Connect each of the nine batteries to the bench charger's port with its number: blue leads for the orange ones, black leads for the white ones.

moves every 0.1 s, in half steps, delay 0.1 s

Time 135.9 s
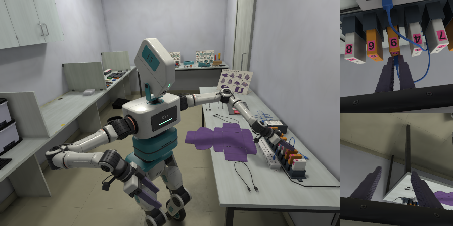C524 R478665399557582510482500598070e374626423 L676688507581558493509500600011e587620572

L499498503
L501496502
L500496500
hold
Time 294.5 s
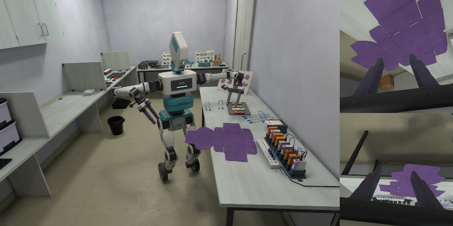C524 R462667583555582484528500596070e378626652 L615667635466582454581500441061e640626739

L501500502 B500500488
B500500493
R503500501
hold
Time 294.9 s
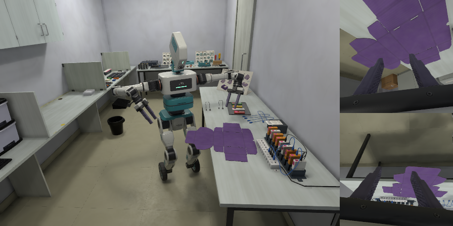C524 R458667584555582482531500595070e377626655 L613668632465582455579500439061e640627736

hold
hold
hold
R500508500e500508500 L500508500e500506500
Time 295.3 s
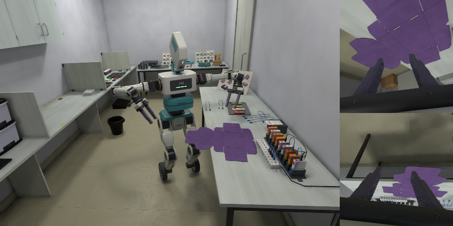C524 R458667584555582482531500595070e377626655 L613668632465582455579500439061e640627736

R500522500e500522500 L500522500e500522500
R500536500e500536500 L500536500e500536500
R500548500e500542500 L500546500e500542500
R500550500e499542503 L500552500e499544503
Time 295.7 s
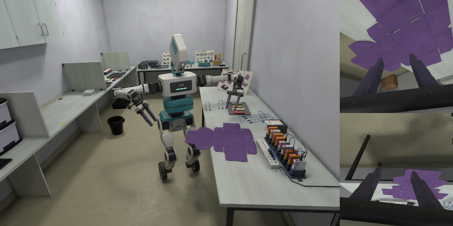C524 R458674584555582483531500595070e377630655 L613674632465582455579500439061e640631736

R500546500e498540501 L500546500e500542500
R500540500e500540500 L500540500e500540500
R499538498e500540500 L500538500e500540500
R500534500e500540500 L500534500e499540498
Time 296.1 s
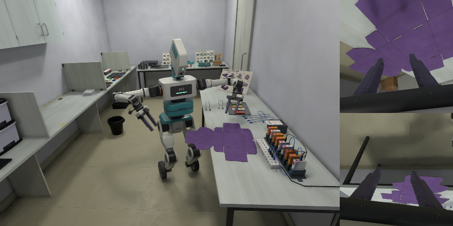C524 R458685584555582482531500595070e377642655 L613685632465582455579500439061e640642737

R500522500e501534497 L500520500e501532497
L500508500
hold
hold
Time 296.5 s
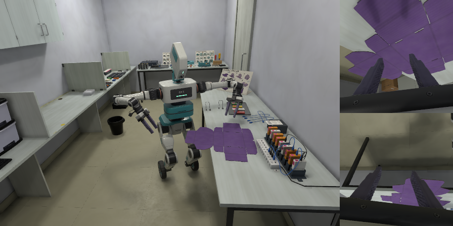C524 R458687584555582482531500595070e377646655 L613687632465582455579500439061e640647736

hold
hold
R500490500 L508502502497506495500
R501478502 L520504507491516489500
R501458502 L538508510486528480500
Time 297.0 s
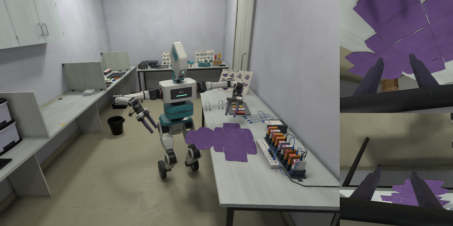C524 R458686584555582482531500595070e377646655 L614688632465582455578498437061e640647736

R501442502 L554510513481540471500
R500436500 L567512517476552463500
R500438500 L575514519473558458500
R501454502 L578516520472560456500
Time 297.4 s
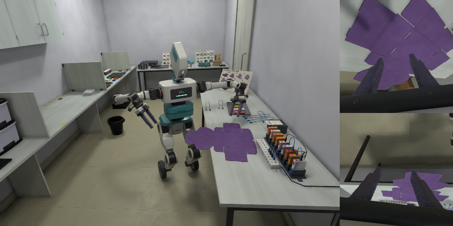C524 R458675584555582482531500595070e378644653 L625690635468582453553475419061e639649740

R500472500 L579516522474562455500
R500488500 L579514522476562454500
L580514519478562453500e495512507
L580516519478562453500e498512504
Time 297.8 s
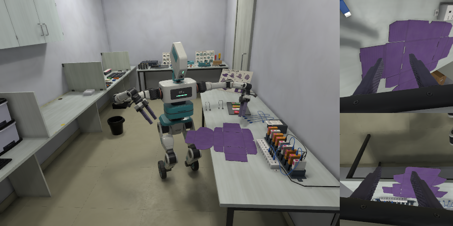C524 R458668585555582482531500595070e379643651 L642693640473582450500448414061e638651744

R500500500 L578514520479562452500
L579516522479560452500
L580514519481560451500
L580514519483562450500
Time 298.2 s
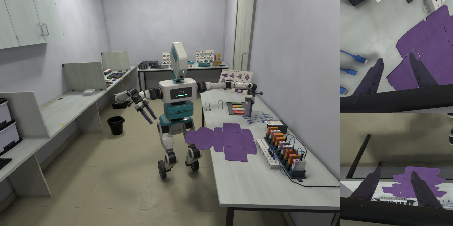C524 R458668585555582482531500595070e379643651 L660696644479583448445446437061e638652744

L578514520483562450500
L579516522485562449500
L581516521486560451500
L584516521488554454500
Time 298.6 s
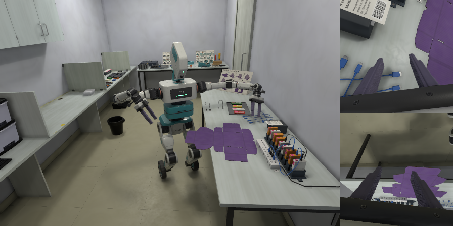C524 R458668585555582482531500595070e379643651 L677699649485582446407469479061e638651742

L587516524489546460500
L585516523493532472500
L578514520497518483500
L559510515499508491500
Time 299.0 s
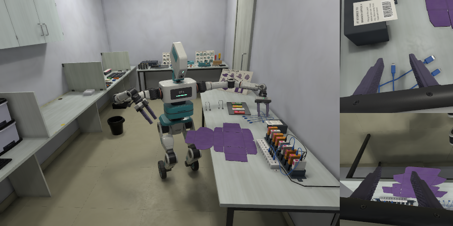C524 R458668585555582482531500595070e379643651 L696703654489582443401496513061e641646734

L538506510
L519504505501500497500
hold
hold
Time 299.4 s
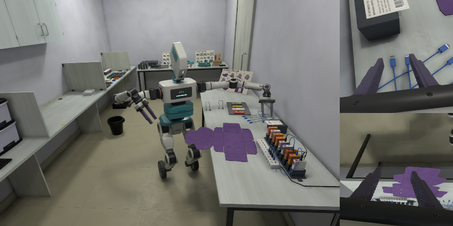C524 R458668585555582482531500595070e379643651 L705704656489582444402500518061e643644723

hold
L503508498500500500467
L509518495
L511530491
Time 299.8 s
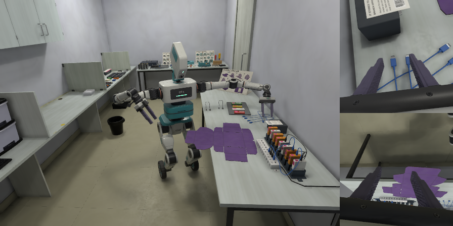C524 R458668585555582482531500595070e379643651 L705705656490582443402500518061e643644723

L510536490
L509538492
L509536495
L505528497
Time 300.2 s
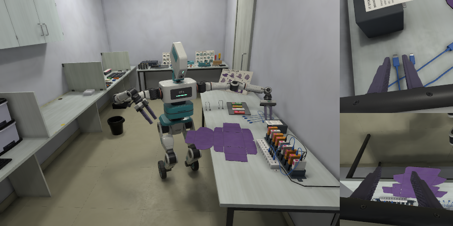C524 R458668585555582482531500595070e379643651 L707712654490582444402500518028e643647714

L502520499
hold
hold
hold
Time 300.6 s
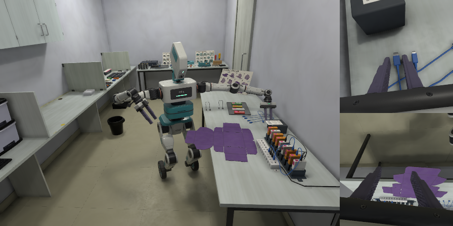C524 R458668585555582482531500595070e379643651 L708716654490582443402500518028e642651710

L500502500500498500472
hold
hold
hold
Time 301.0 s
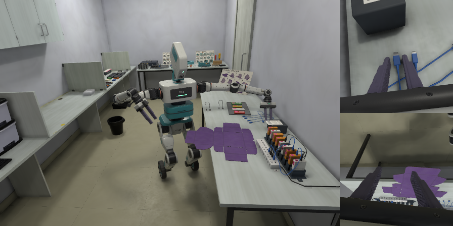C524 R458668585555582482531500595070e379643651 L708716654490582443401500517026e643650712

hold
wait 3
L500496500
L500486500
L499470498501502497500
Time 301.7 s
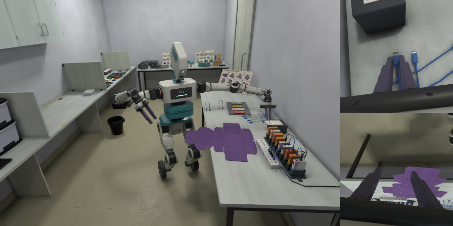C524 R458668585555582482531500595070e379643651 L708716654490582443401500517015e643649712

L499452498500504493500
L500430500500508488500
L499414498500514484500
L496398498500520477500
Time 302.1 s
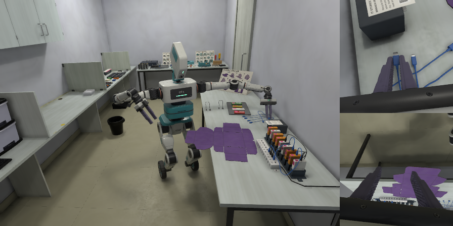C524 R458668585555582482531500595070e379643651 L708706654493583444402505520015e643644719

L495384496501524469500
L495374496501528462500
L497370495502530460500
L496370493505530460500
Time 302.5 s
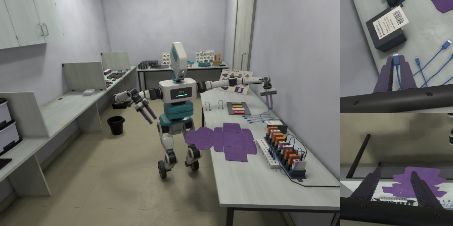C524 R458668585555582482531500595070e379643651 L707677653504584445413530540015e642638728

L492370491508532458500
L487372489510532457500e494452485
L480372486511532459500e488444484
L477372483513532458500e487438477
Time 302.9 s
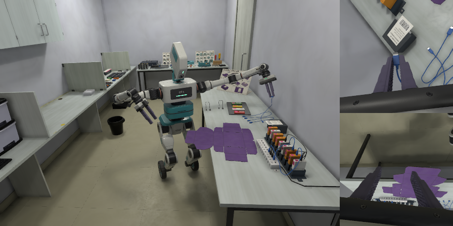C524 R458668585555582482531500595070e379643651 L705649651518583447438551560015e640628725

L472374479514532460500e481436471
L465376476516530459500e478432469
L462380473517530461500
L455388470519530461500
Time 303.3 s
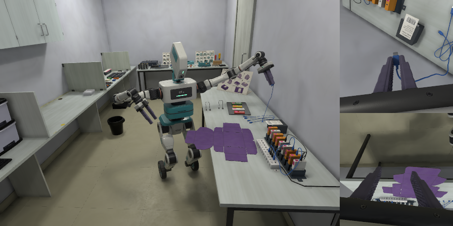C524 R458668585555582482531500595070e379643651 L699624647530582450468557575015e637617720

L448400465519530461500
L437416458521530460500
L427432452524528461500
L414452446525528463500
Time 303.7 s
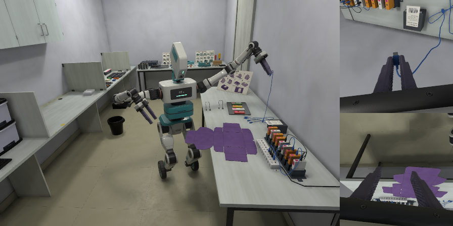C524 R458668585555582482531500595070e379643651 L688602640543578455503549587015e630604713

L404468442526528465500
L398478439528528465500e470466476
L393484434529526467500e462462466
L391486434531526466500e454462455
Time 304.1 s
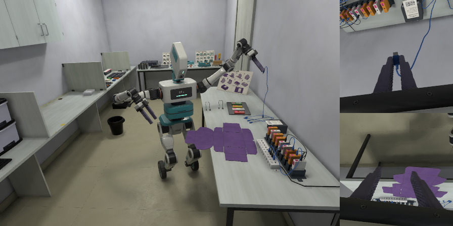C524 R458668585555582482531500595070e379643651 L667594627555573460533525591015e624597707

L392488433532526468500e443462445
L392488433533524469500
L393486434535524468500
L398486439533522469500
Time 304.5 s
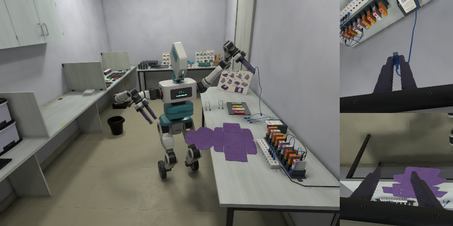C524 R458668585555582482531500595070e379643651 L643591612566567466552491585015e612588695

L409488446529518474500
L426490455523516480500
L442492464518512483500
L461494476514508488500
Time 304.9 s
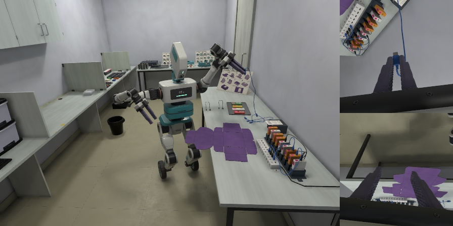C524 R458668584555582482531500595070e379643651 L623588600574560471559462571015e595584682

L478496485509504492500
L491498492
hold
L500500500
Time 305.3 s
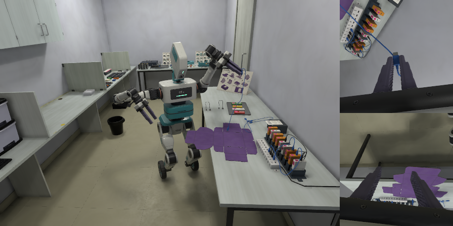C524 R458668585555582482531500595070e379643651 L617587596577558473559453566015e588584677

hold
hold
hold
B499500500
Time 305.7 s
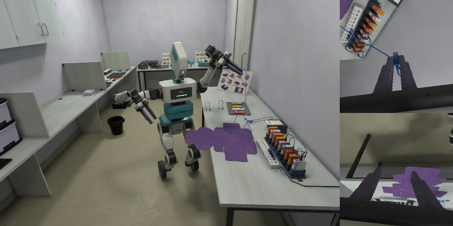C524 R458668585555582482531500595070e379643651 L617587596577558472559453566015e588584677

B492500500
B479500500
B465500500
B453500500
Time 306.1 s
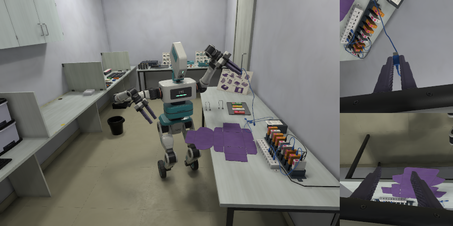C524 R457668588555582483531499595070e378643654 L616588599577558473559453566015e587584680

B446500501
L499498503500502500500 B442500501
B443500500
B448500500
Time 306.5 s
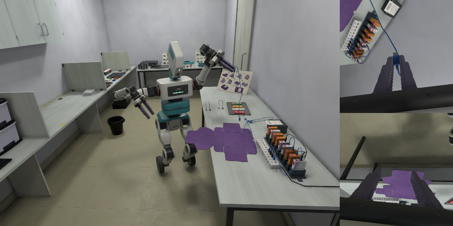C524 R450668613555582483531500595070e369643682 L609587625577558472559453566015e579584709

B456500500
B468500500
B483500500
L501504495 B495500499
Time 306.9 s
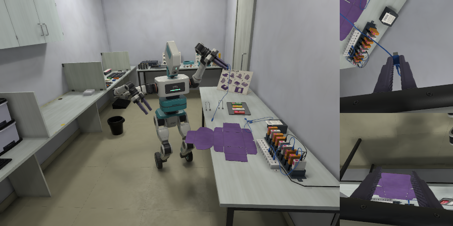C524 R444667629555582482531500595070e365643695 L603587641577558472559453566015e575584722

B501500494
B502500486
B500500478
R498500501 B499500470
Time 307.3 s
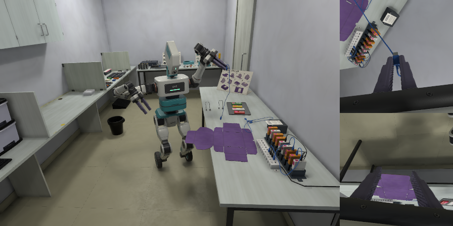C524 R442668631554582481533500594070e364643698 L601587639576558470561453564015e574584721

R498500501 L497498499 B499500463
B500500456
B500500449
R498500501 B500500443
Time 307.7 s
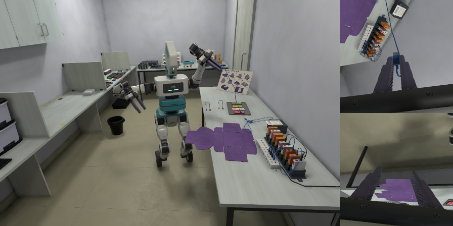C524 R428668637552582476543500590070e358643713 L587587628572558462567453557015e569584712

L498500501 B500500438
B500500433
B500500428
B500500425
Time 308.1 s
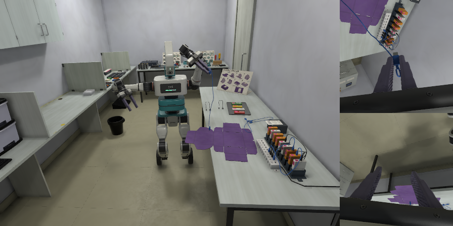C524 R406668651546582466559500581070e352643739 L561587612564558449577453544015e559584698

B500500422
L499500498 B500500420
B500500419
B500500419
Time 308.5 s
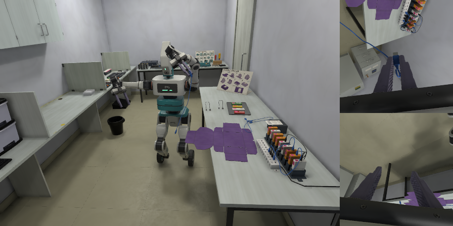C524 R384668674537582456577500564070e352643772 L524587599550558436585453524015e543584683

L501498502 B500500418
B500500419
B500500421
B500500424
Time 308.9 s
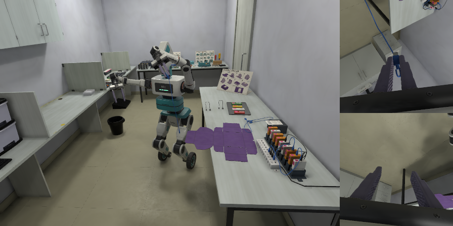C524 R366668703525582448590500543070e360643806 L484587595533558425588453502015e522584672

B500500427
B500500431
B500500435
B500500441
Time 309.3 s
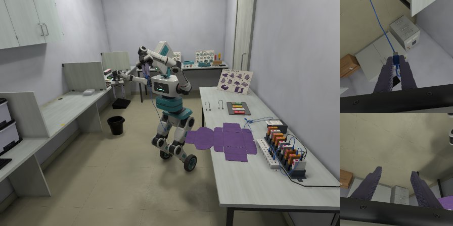C524 R357668732513582444598500522070e374643834 L448587601515558420587453482015e503584667

B500500447
L502500499 B500500453
B500500459
B500500466
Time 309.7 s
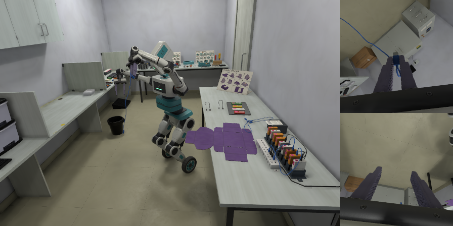C524 R355668757502582443600500503070e392643855 L420587611500558418582453467015e485584666

B500500474
R501500497 L502500499 B500500482
R500500496 L503500498 B500500490
B501500498
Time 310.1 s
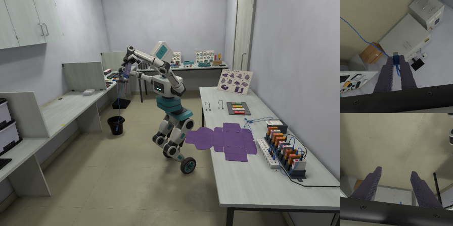C524 R355668766498582442600500497070e397643860 L410587616494558419579453461015e480584666

B504500505
B510500511
B516500517
B522500523
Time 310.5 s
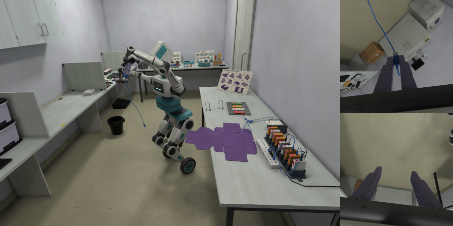C524 R354668763499582443600500498070e394643858 L411587614495558418580453462015e480584665

B527500529
L501502497 B532501534
L501502497500498500500 B537502540
R501500497 B542502546
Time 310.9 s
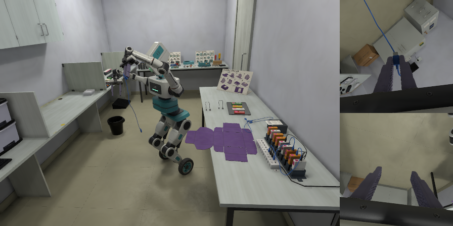C524 R344668745504582443600500506070e376643843 L414587602502558418583453469015e478584658

R501500497500498500500 B547502551
B551502555
R499500498 B555503559
B558504563
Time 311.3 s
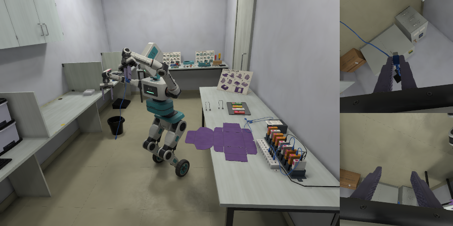C524 R332668710513582444597500522070e348643812 L422587579515558420587453483015e477584645

B562504567
L503500498 B565504571
B567504573
R501500497 B569505575
